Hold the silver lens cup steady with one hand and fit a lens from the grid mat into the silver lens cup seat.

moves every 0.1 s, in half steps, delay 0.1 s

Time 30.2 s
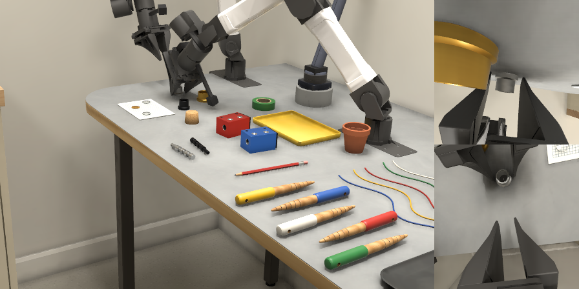C522 R467614705522590463415499447022 L479631690458562566418506443042

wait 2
L503488495497500501500
L510460487492502498500
L521434471483502493500
L531412453470506488500
L544416438460506482500
L557436427452508475500
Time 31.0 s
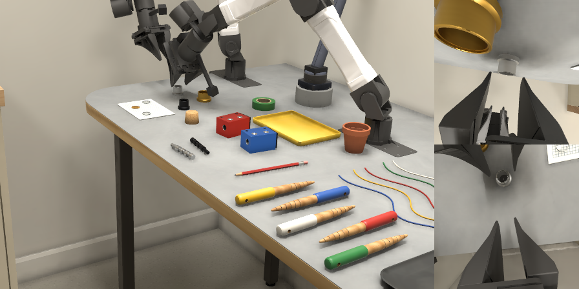C522 R467614705522590463415499447022 L479622689458563565417504444042

L563464425451506473500
L560486433457506474500
L551502446467504477500
hold
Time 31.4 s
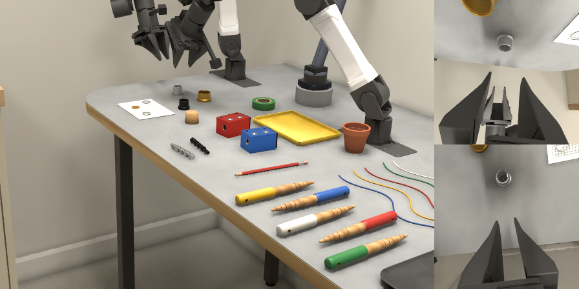C522 R467614705522590463415499447022 L482610683463575555416499446042

hold
hold
hold
hold
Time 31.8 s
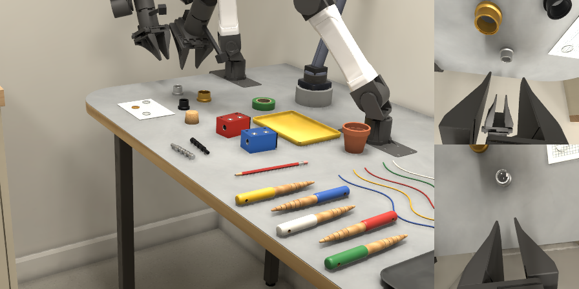C522 R467614705522590463415499447022 L486611679469581549416500447042

hold
hold
hold
hold
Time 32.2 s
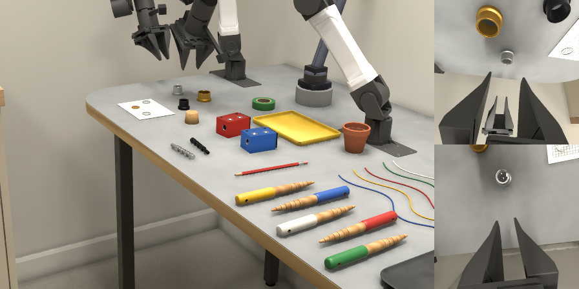C522 R467614705522590463415499447022 L487611678470582548415500447042

hold
hold
hold
hold
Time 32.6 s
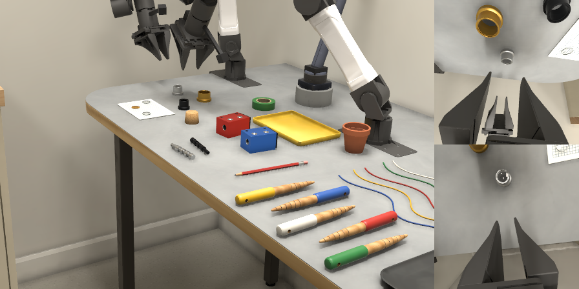C522 R467614705522590463415499447022 L487611678470582548415500447042

done
